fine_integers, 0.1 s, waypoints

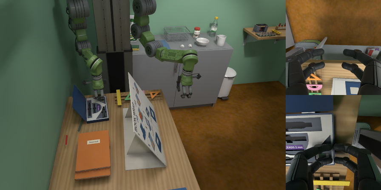R 326 -127 874, 0 0 -100, -100 -6 0, 2, tips 18 -10 131, 18 8 130, -18 9 131, -18 -10 131. L 451 388 941, 0 -1 -100, 100 0 0, 42, tips 18 29 131, 18 -29 131, -18 -29 131, -18 29 130. Base. Camera 1358 -29 1703, -77 14 -63, 16 99 2
32644,-12703,87440,-22821,21558,-42,222,1849,-989,13071,1842,833,13048,-1842,859,13065,-1842,-997,13079,45126,38814,94145,22187,22156,-48,4217,1842,2934,13111,1842,-2883,13083,-1842,-2865,13081,-1842,2916,13036,0,0,0

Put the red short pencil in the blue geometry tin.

31159,-13151,87403,-22809,21575,40,0,1849,-210,12544,1842,-478,12236,-1842,-536,12163,-1842,503,12077,45113,38809,94163,22185,22154,-45,4172,1842,2929,13112,1842,-2904,13088,-1842,-2891,13090,-1842,2893,13108,0,-7,3
